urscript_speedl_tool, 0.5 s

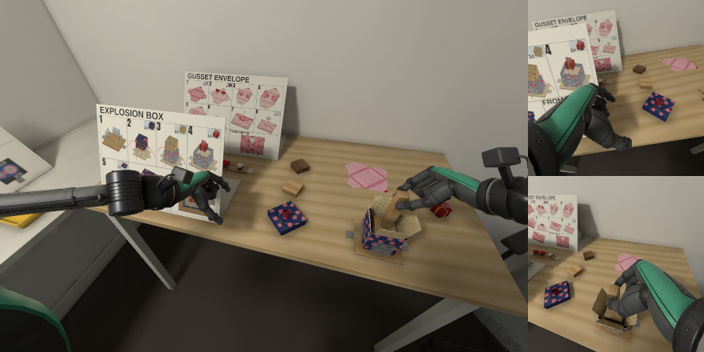R 288 359 313, -58 79 18, 28 -1 96, 9, tips 16 28 124, 15 60 126, 6 45 63, -10 43 56, -22 41 51. L -113 404 349, 52 86 2, -9 8 -99, 56, tips 15 2 124, 15 -95 125, 6 -44 74, -10 -41 66, -21 -39 60. Base. Camera 526, -2 67 74, 100 3 0

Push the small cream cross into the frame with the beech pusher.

speedl(in_tool([-0.045, 0.000, 0.059, 0.00, 0.00, 0.00]), a=5) # right
rq_move(255) # right
set_thumb([0.000, 0.000, 0.000]) # right
set_index([0.000, 0.000, 0.000]) # right
set_middle([0.000, 0.000, 0.000]) # right
set_ring([0.000, 0.000, 0.000]) # right
set_little([0.000, 0.000, 0.000]) # right
speedl(in_tool([0.000, 0.000, 0.000, 0.00, 0.00, 0.00]), a=5) # left
rq_move(107) # left
set_thumb([0.000, 0.000, 0.000]) # left
set_index([0.000, 0.000, 0.000]) # left
set_middle([0.000, 0.000, 0.000]) # left
set_ring([0.000, 0.000, 0.000]) # left
set_little([0.000, 0.000, 0.000]) # left
set_base([0.000, 0.000, 0.000])
